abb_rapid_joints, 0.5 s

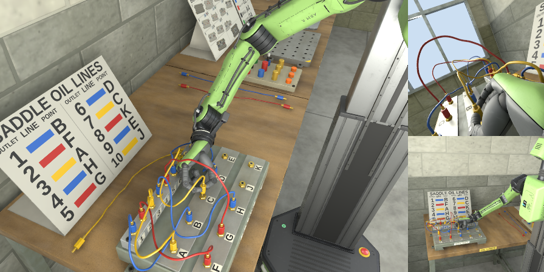R joints -26 48 76 25 109, 411 -428 90, 59 64 -50, 78 -61 15, 2, tips 18 35 106, 18 58 108, 7 45 63, -10 43 55. Torso joints 869. Base. Camera 882 -265 706, -71 -26 -65, -36 93 3
MoveAbsJ [-25.6,48.1,75.9,25.1,108.7], vmax, fine, tool0;
g_MoveTo 1.7;
Set_thumb [17.5,34.6,106.1];
Set_index [18.2,57.7,108.5];
Set_middle [6.9,44.8,62.7];
Set_ring [-9.9,42.9,55.2];
Set_torso [868.5];
Set_base [0.0,0.0,0.0];

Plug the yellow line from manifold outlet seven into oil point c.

MoveAbsJ [-26.6,48.4,79.0,18.0,106.5], vmax, fine, tool0;
g_MoveTo 0.0;
Set_thumb [19.4,49.6,98.8];
Set_index [21.3,43.6,100.2];
Set_middle [6.9,45.4,62.0];
Set_ring [-9.9,42.8,55.2];
Set_base [-0.1,0.0,0.0];
